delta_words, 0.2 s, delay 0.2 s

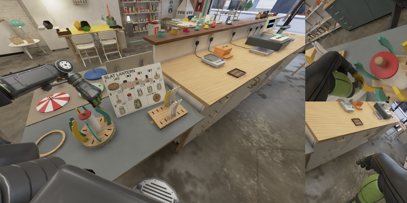R 422 210 133, 1 100 1, 53 -1 85, 96, tips 15 -12 123, 21 106 124, 4 106 125, -13 107 122, -28 104 102. L -307 419 370, 4 100 1, -90 3 43, 0, tips 16 -39 124, 17 -54 125, 6 -45 63, -10 -43 56, -22 -41 51. Base. Head 17 46. Camera 1407, 0 72 70, 100 0 0

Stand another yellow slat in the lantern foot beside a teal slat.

R right 0 tipaway 0 L down 2 near 1t502488496i502512495m500500501r500501500l501500500 B500500500 E499500
